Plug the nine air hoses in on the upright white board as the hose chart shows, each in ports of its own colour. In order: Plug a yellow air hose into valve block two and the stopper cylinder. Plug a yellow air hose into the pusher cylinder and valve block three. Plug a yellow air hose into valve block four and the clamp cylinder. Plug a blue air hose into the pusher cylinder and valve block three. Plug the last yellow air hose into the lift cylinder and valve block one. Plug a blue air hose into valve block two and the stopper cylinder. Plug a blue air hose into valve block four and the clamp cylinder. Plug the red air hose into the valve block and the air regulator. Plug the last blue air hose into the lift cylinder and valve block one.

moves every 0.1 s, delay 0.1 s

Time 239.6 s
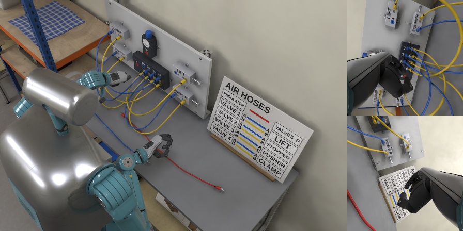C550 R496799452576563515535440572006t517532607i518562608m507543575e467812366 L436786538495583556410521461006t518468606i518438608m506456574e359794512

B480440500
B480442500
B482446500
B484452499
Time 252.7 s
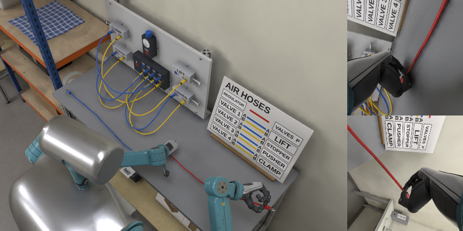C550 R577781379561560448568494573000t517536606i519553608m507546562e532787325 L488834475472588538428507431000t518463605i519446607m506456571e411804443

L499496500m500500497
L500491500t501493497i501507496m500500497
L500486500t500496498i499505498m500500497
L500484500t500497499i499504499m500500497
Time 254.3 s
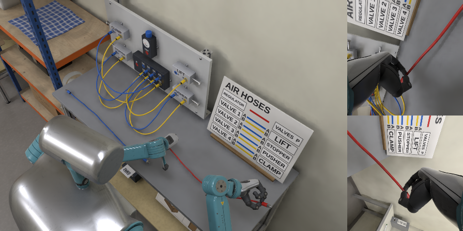C550 R574780383562562453562497578000t517536606i519553608m507546562e532787326 L489820476474588540424507435000t517464606i519447608m507455563e413802446

R479497524500485508500 L507466501501513502500
R478497526500484509500 L507464498501515501500
R478497526500484509500 L506464496501516502500
R478497526500484508500 L505466495501517502500
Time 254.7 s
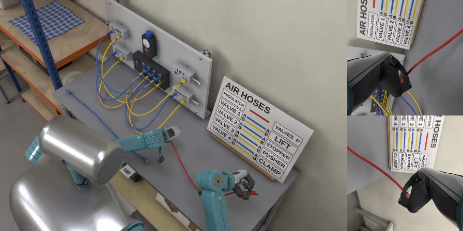C550 R565780394564570467543504590000t517536606i519553608m507546562e532787332 L492806476480586547413506452000t517464606i519447608m507455563e416798452

R478497525500484509500 L506469494501517502500e503484517
R478496525500484509500 L506475493502517502500i501505497e501485517
R478497526500484509500 L506481493502517502500e500489513
R478498526500484509500 L506487493501517502500
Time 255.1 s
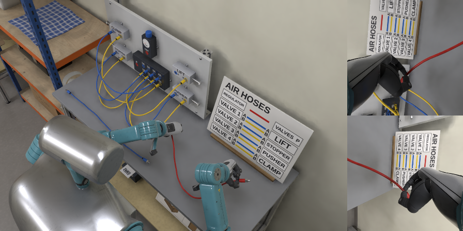C550 R556778406561577481520508598000t517536606i519553608m507546562e531787340 L494794473490584553403504475000t517464606i519447608m507455563e417792459

R478497526500484509500 L505490494501517502500
R478496525500484508500 L505494494501517502500
R478496526500484508500e501492515 L505496493501517502500
R479497526500484509500e507486510 L506497493501517501500
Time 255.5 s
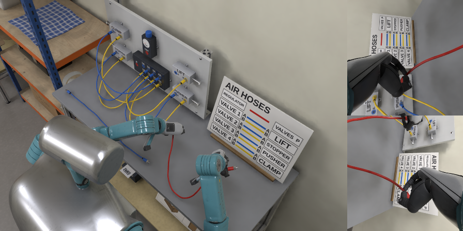C550 R546777417554584494496510599000t518536606i519553608m507546562e529785348 L497790471501583556400501500000t517464606i519447608m507455563e416789462

R479497526500484509500t501506497e509484507 L506497493501517501500
R478497525501484509500t501507497i501494496e504488511 L505497493501518502500
R478497525501484509500t501508496i501493495 L505496494501518502500
R478498526500484509500t501507497i502494496 L505497494501517502500
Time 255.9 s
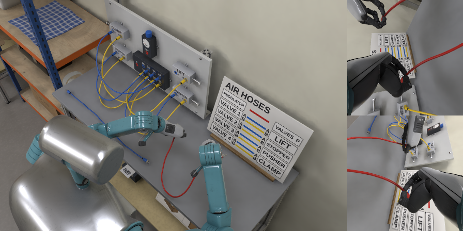C550 R537776427544590504474508596000t518536606i519553608m507546562e532779353 L500789468512582556403499523000t517464606i519447608m507455563e414787465

R478497526500484509500t501505498i501495497 L506497493501517502500t501493497i501506496
R478497526500484509500t501506497 L506497493501517502500t501494498i501505497
R479496525500485508500t501507497i501494496e496490519 L505497494502517502500
R481497522500486507500t501508496i501493495e500487513 L504498495501515501500t501493497i501506496
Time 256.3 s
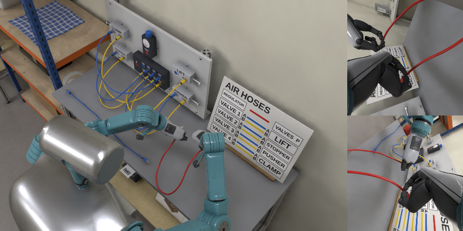C550 R526775440528595513449503586000t518536606i519553608m507546562e529777362 L503787465525582552413495549000t517463606i519447608m507455563e414785468

R484498519500488506500t501509496i501492495e503486509 L504498496501513501500t501494497i501506497
R488498514501491505500t501510495i501491494e503488506 L503498496501510501500t501495498i501505497
R492499509501495504500t501511494i502490494e502492504 L502499497500506501500
R497499504500497502500t501509495i502491495 Li500505497
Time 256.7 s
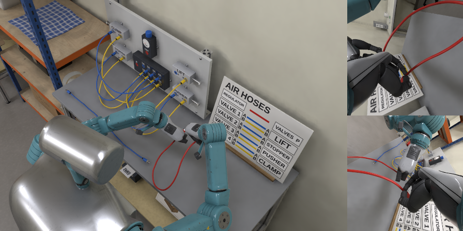C550 R519774447518597517436498577000t518537606i520553608m507546562e530771367 L505786463532581549423492564000t518463607i520447608m507455563e414783469

Rt500506497i499494497 L500500499500501500500
R500500500t500505498i499495498
Ri499495497 L500500500
hold
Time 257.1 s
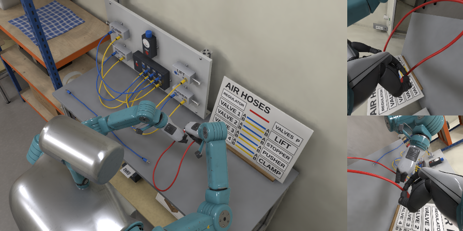C550 R519774448517597517435498576000t518537607i519553609m507546562e530770368 L505786463533581548424492565000t517463607i519447608m507455563e414782469

hold
R500499500 L500499500
R500494500e501493498 L500494500e498490503
R499485499e501482496 L500485499e496478504
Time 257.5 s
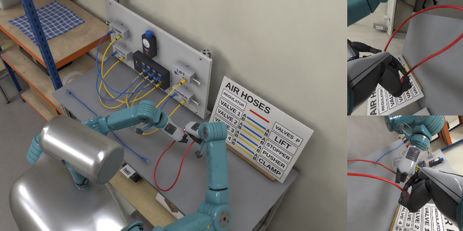C550 R519774448516597517435498576000t517536607i519553609m507546562e530770368 L505786463533581548424492565000t517463607i519447608m507455563e414782469

R499477499e500474495 L499477499e495469504
R500474499501501500500e499471496 L499475500e495468503
R501475500e498472497 L500475501e496468502
R501479501500500500500e497474497 L501479501e496471501
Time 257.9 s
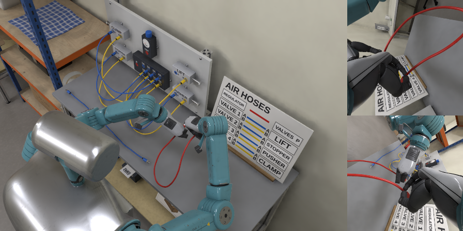C550 R519764448517597518435497576000t517536607i519553609m507546562e530760366 L505776463533581548424492565000t517463607i519447608m507455563e413771471

R500486501e497478496 L500486500e494475499
Le495485500
L500500500
hold
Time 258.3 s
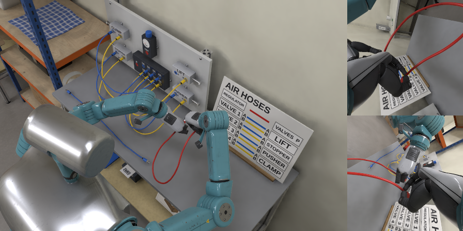C550 R519759448517597518435497576000t517536607i519553609m507546562e529751365 L505771462533581548424492565000t517463607i519447608m507455563e411760471

hold
hold
hold
hold
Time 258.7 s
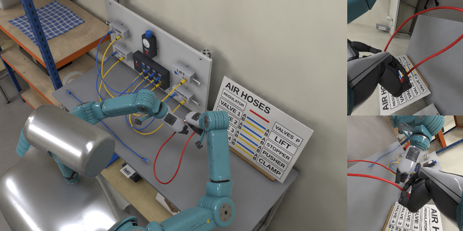C550 R519759448517597518435497576000t517536607i519553609m507546562e529752365 L505771463533581548424492565000t517463607i519447608m507455563e411761471

hold
Le506512490
R500500500 Le511523479
Lt501494497i501506497e514526473
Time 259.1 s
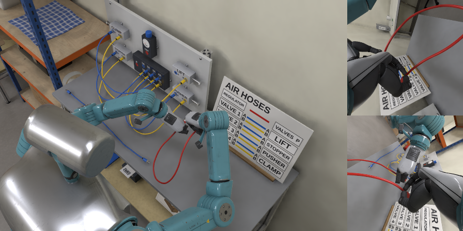C550 R519759448517597518435497576000t517536607i519553609m507546562e529752365 L505771463533581548424492565000t517463607i519447608m507455563e412762470

Lt501495497i501505497e516524471
L500500500t501494496i501506496e517522469
Lt501494497e518519467
Lt501493496i501507496e516514471
